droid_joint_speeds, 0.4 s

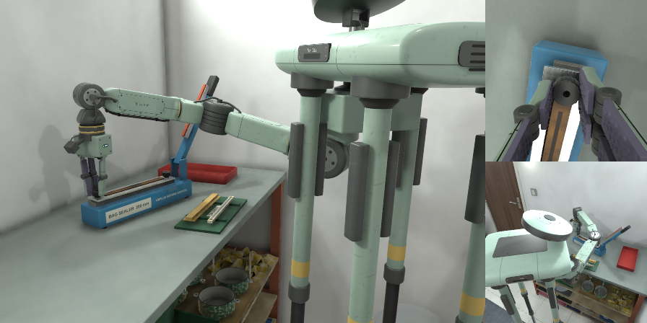R joints -41 102 -83 64 -82 101 -31, 409 604 104, 0 0 -100, 68 73 0, 24. Torso joints 599. Base. Camera -693 552 436, 92 -30 -24, -31 -95 1

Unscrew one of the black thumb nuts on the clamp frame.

[0.00, -0.03, 0.05, 0.00, -0.05, 0.03, -2.22, 0.88, 0.000, 0.000, 0.000, 0.000]
